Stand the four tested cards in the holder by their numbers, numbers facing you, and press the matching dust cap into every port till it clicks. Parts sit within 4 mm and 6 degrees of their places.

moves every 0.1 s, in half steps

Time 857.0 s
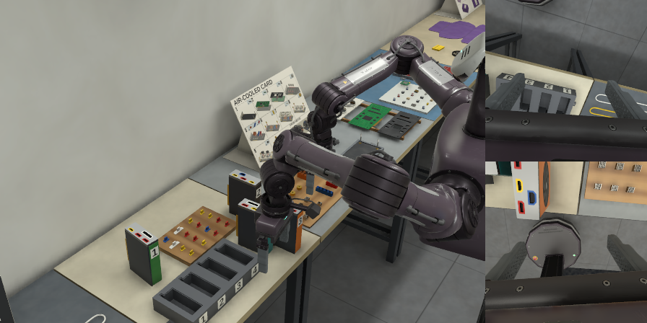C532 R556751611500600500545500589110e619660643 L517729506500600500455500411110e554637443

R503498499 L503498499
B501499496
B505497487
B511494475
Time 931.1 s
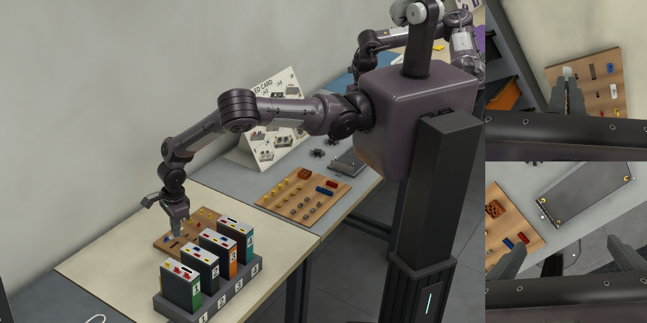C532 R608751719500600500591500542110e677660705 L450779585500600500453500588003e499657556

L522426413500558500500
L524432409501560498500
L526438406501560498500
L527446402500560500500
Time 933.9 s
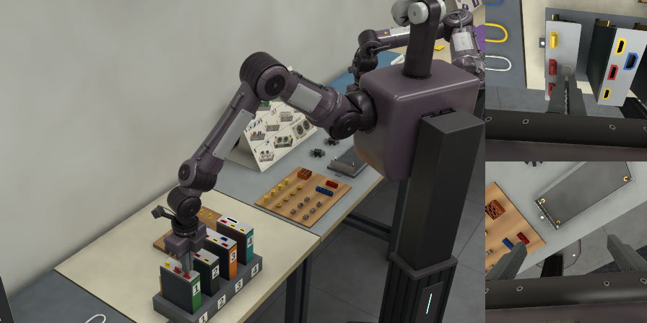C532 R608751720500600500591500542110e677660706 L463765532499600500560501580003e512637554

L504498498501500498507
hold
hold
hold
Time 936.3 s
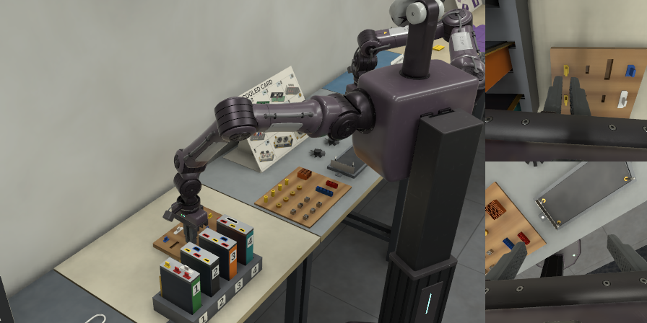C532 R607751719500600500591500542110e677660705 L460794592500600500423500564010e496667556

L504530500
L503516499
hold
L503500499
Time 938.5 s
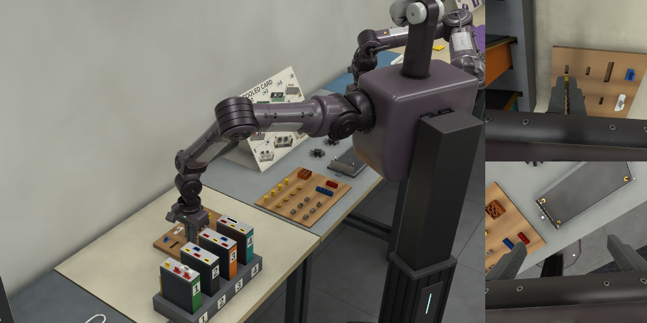C532 R608751719500600500591500542110e677660705 L460790591500600500420500561003e497664556

L509420482498514499500
L509422477498528499500
L510426468500542500500
L513432459500554500500
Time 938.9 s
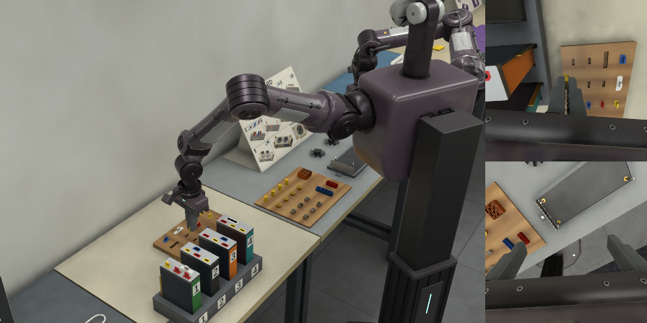C532 R608751719500600500591500542110e677660705 L462773586500600500434500575003e504648554

L518440450501560498500
L521448442501560498500
L522458436500560500500
L523468430500560500500
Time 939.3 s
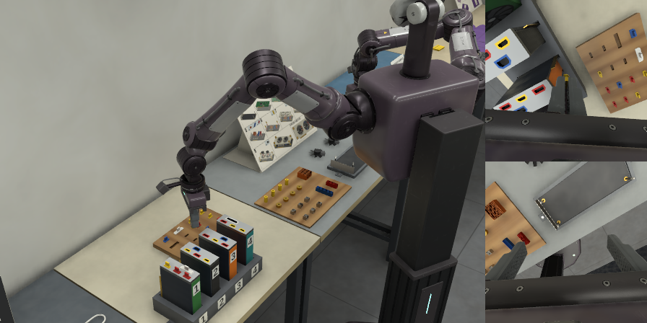C532 R608751719500600500591500542110e677660705 L466762574500600500474500597003e514635555

L524476426500560500500
L525482424500560500500
L525490424500560500500
L525496424500560500500
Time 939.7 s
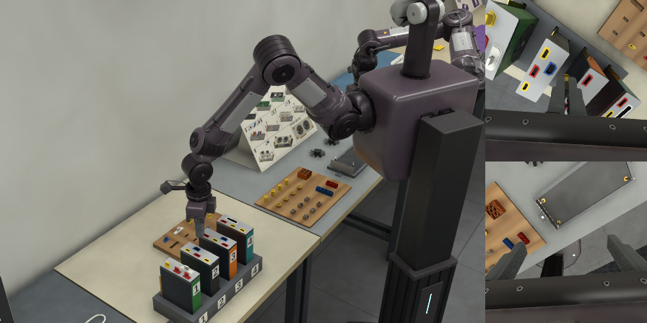C532 R608751719500600500591500542110e677660705 L471758558500600500520500598003e520628556

L525502428500558500500
L521508438500552500500
L517512452500540500500
L512516465500526500500
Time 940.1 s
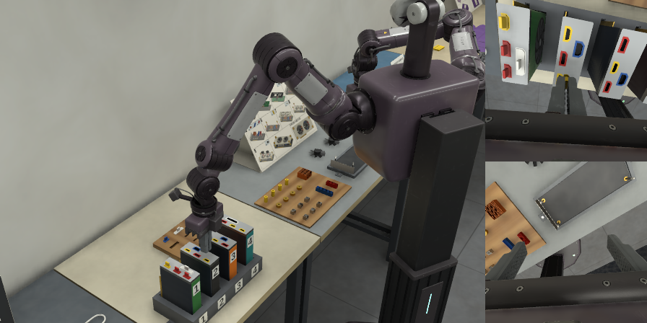C532 R608751719500600500591500542110e677660705 L475760544500600500555500583003e519627557

L507514481500512500500
L504508493500504500500
L504504498
hold
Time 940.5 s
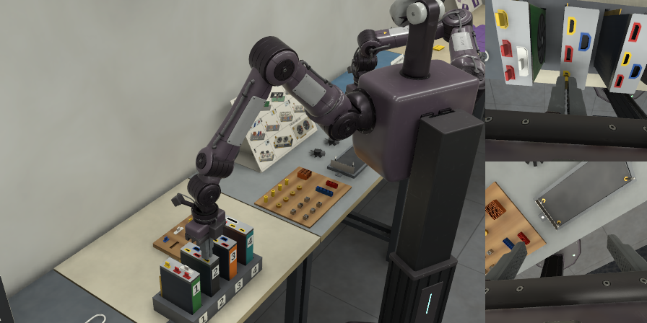C532 R607751719500600500591500542110e677660705 L475763542500600500560500580003e518629557

L503498499
hold
hold
L503502499
L503506499
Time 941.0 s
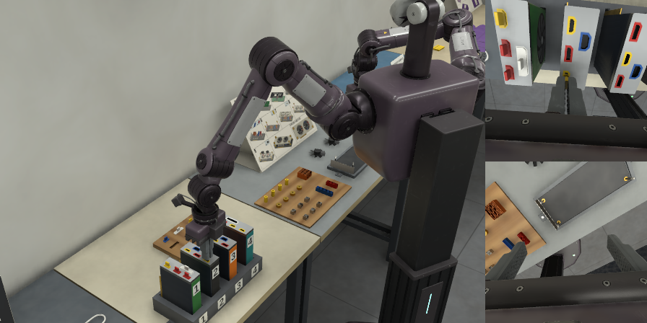C532 R608751719500600500591500542110e677660705 L476763542500600500560500580003e518629557

L503508499
L503510499
L503516499
L504520498
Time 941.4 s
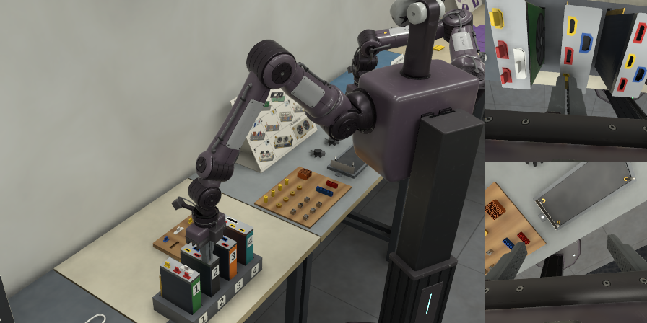C532 R608751719500600500591500542110e677660705 L475765542500600500560500580003e516631556

L503516499
L503518499
hold
hold
L503508499
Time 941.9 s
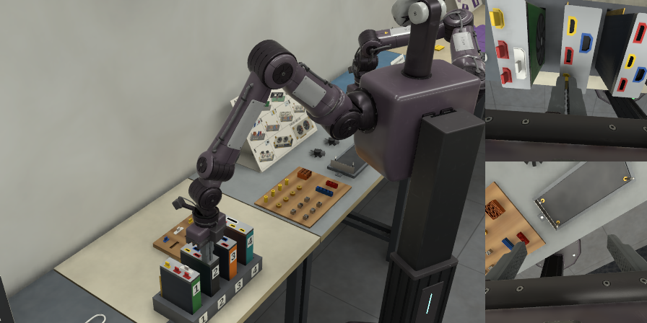C532 R608751720500600500591500542110e677660706 L476765542499600500560500580003e516631556

L503500499501500498510
L503498499501500498507
hold
hold
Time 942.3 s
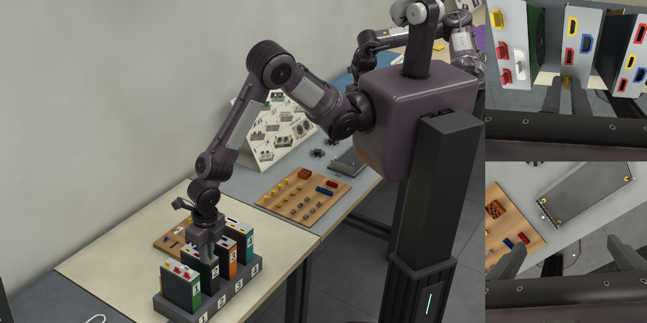C532 R607751719500600500591500542110e677660705 L475765542500600500560499580013e516631556

L505496499
L505484499
L503472507499498502500
L498466543499486502500
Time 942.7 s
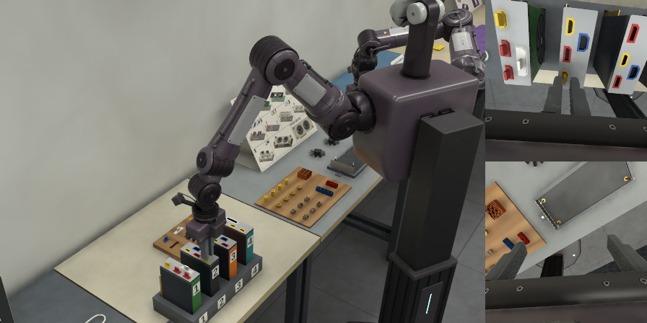C532 R608751719500600500591500542110e677660705 L475761544500600500558500581010e518629557

L491470585500472500500e516484505
L487482611500456500500
L484496619500444500500
L486512620500440500500
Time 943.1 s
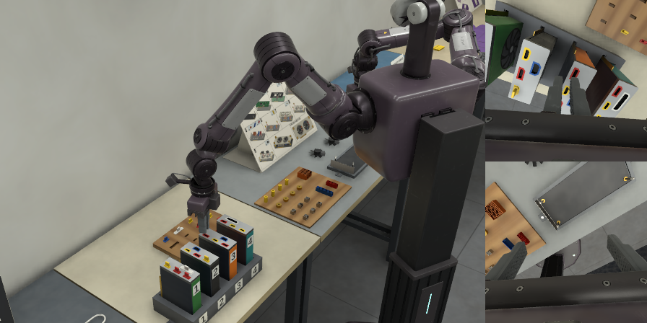C532 R608751720500600500591500542110e677660705 L472759568500600500527500596010e519627558

L486524620500440500500
L485536617502440501500
L486546613502440501500
L489556608500440500500
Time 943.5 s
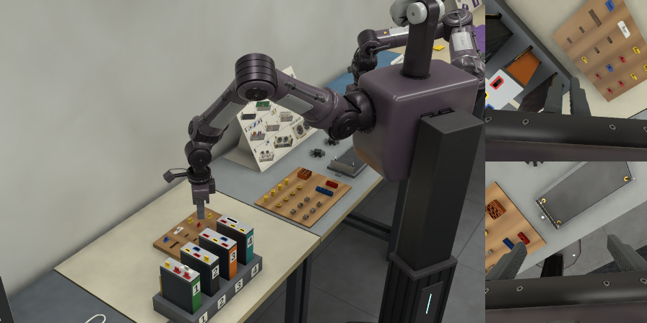C532 R607751719500600500591500542110e677660705 L468768594500600500481500598010e508640558

L489562603500440500500
L492566595501442503500
L492568586501446503500
L493564573502450501500
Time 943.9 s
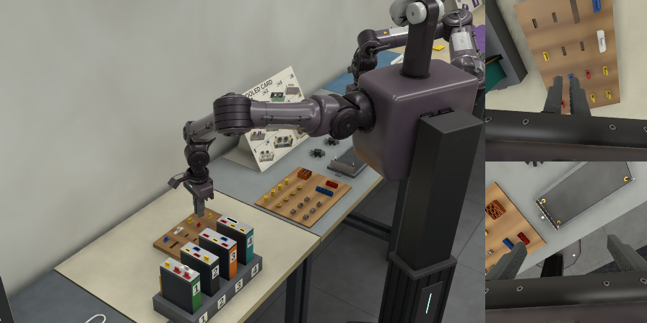C532 R608751720500600500591500542110e677660705 L465783615500600500442500581010e494666560

L494560557500452500500
L497556547500458500500e503664514
L501552540500470500500e510620527
L502540532501482503500
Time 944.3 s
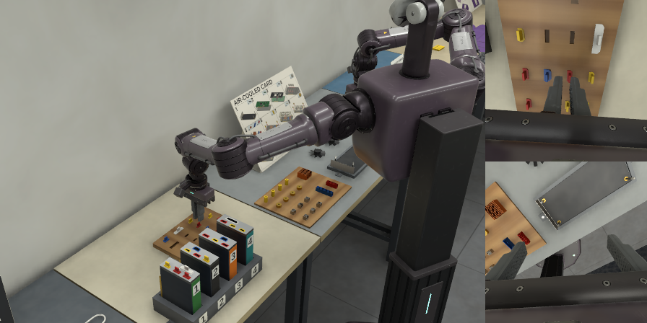C532 R607751719500600500591500542110e677660705 L464795625500600500421500562010e494698563

L504528516499492502500
L501514505500498500500
L502504501
hold
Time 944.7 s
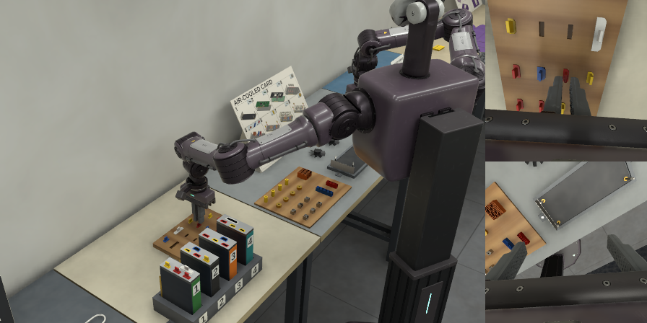C532 R608751719500600500591500542110e677660705 L464799627500600500420500560010e495703565

hold
hold
L504508498
L504520498
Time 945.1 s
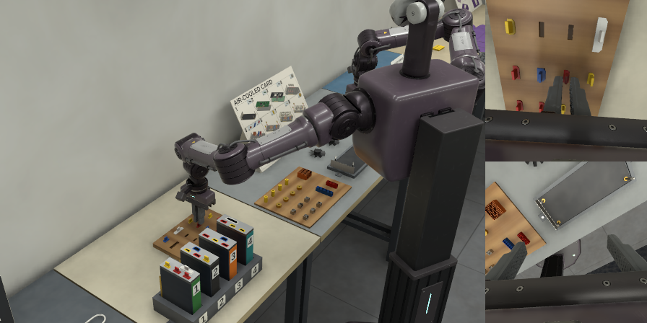C532 R608751719500600500591500542110e677660705 L464800627500600500420500560010e495704565

L502518497
L501508498502500501490
L503502499
hold
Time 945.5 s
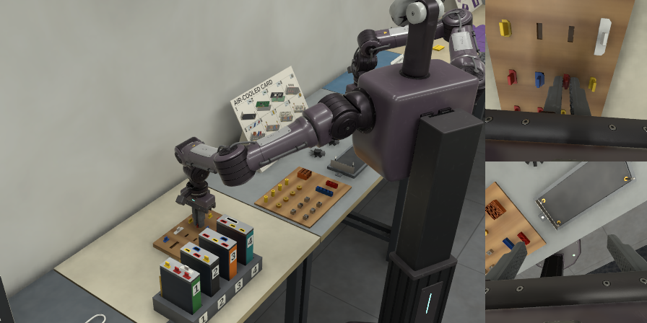C532 R607751719500600500591500542110e677660705 L464803626500600500420500560010e495705565

hold
hold
hold
L503496499
L503482499
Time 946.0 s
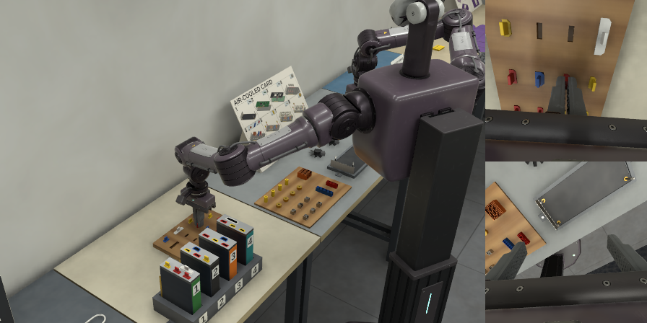C532 R608751719500600500591500542110e677660705 L464803627500600500420500560003e495705565

L503466495499502502500
L502448469499514502500
L504434444500528500500
L507430434500538500500
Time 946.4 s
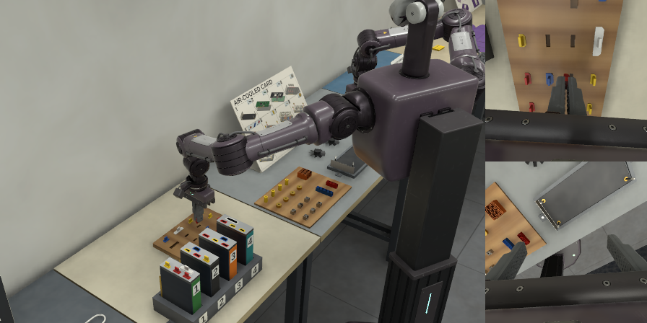C532 R607751720500600500591500542110e677660705 L464792621499600500427500568003e493690560

L510434433500544500500e503344495
L509432426501550498500e521360496
L505428414501554498500e538374488
L508430402498558499500e548388487
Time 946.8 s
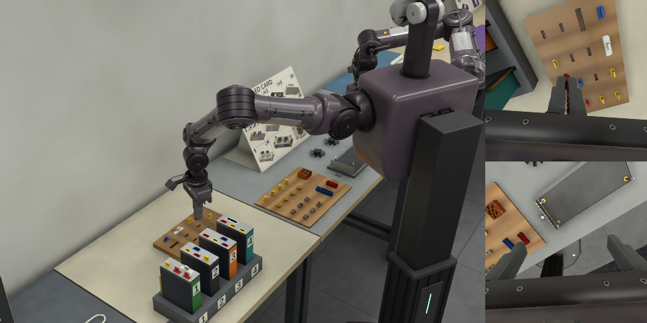C532 R608751720500600500591500542110e677660705 L465778605500600500458500591003e498657559

L509434396500560500500
L508438393500560500500
L508444393500560500500
L508452390500560500500
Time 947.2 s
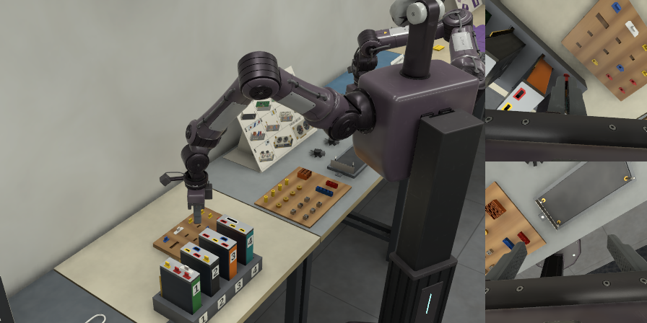C532 R608751719500600500591500542110e677660705 L467764581499600500502500600003e511636557

L509462389500560500500
L509474389498560499500
L507486395498556499500
L505498410500548500500
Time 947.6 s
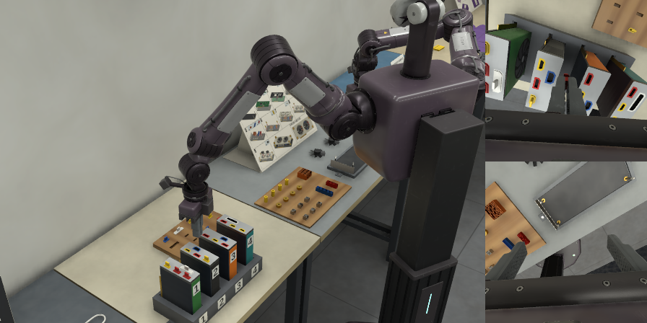C532 R608751719500600500591500542110e677660705 L468758558500600500545500589003e518629558

L505512433500536500500
L505518456500520500500
L506516478500508500500
L504510493
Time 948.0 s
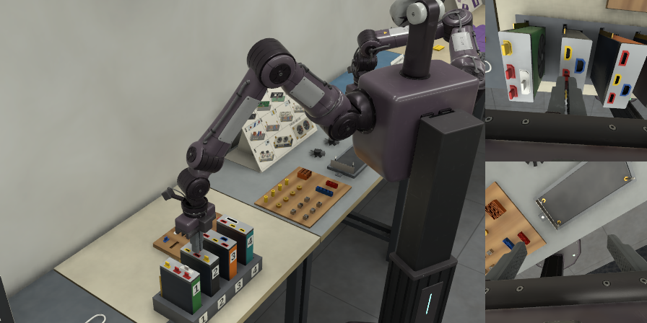C532 R607751719500600500591500542110e677660705 L469762547500600500560499580003e516630557

hold
L503500499499500502500
hold
hold
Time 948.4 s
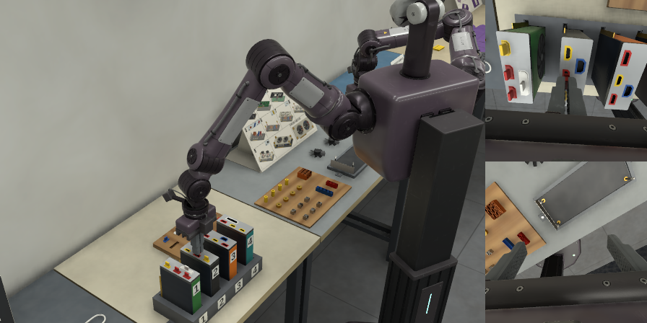C532 R608751719500600500591500542110e677660705 L469763547500600500561500579003e516631557

L501502498
L501506498
L503508499
L503510499
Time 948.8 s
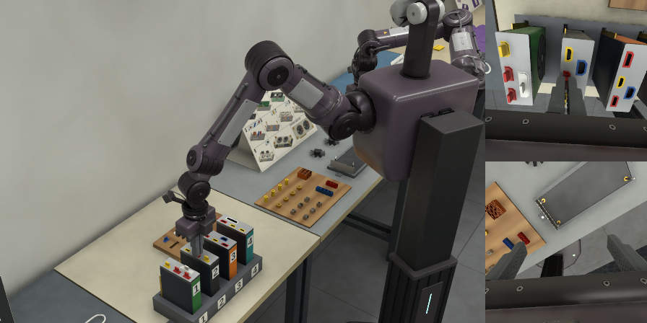C532 R608751719500600500591500542110e677660705 L469764547500600500561500579003e515632557

L503516499
L503520499
L504518498
hold
